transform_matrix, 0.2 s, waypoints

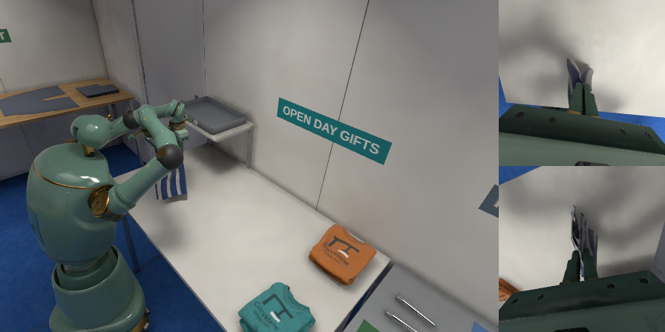R 422 -84 269, 17 -5 -98, 2 100 -4, 8. L 524 -85 260, 0 -5 -100, -1 -100 5, 2. Base. Camera -31 -1174 997, 56 60 -56, 76 -65 5
right matrix: -0.985 0.017 0.171 0.422 0.009 0.999 -0.047 -0.084 -0.172 -0.044 -0.984 0.269; gripper: 0.008
left matrix: 1.000 -0.010 0.005 0.524 -0.009 -0.999 -0.053 -0.085 0.005 0.053 -0.999 0.260; gripper: 0.002
base: 0.000 0.000 0.000

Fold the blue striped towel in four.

right matrix: -0.985 0.018 0.172 0.422 0.010 0.999 -0.048 -0.084 -0.173 -0.045 -0.984 0.269
left matrix: 1.000 -0.010 0.008 0.524 -0.009 -0.999 -0.054 -0.085 0.008 0.054 -0.999 0.259; gripper: 0.006
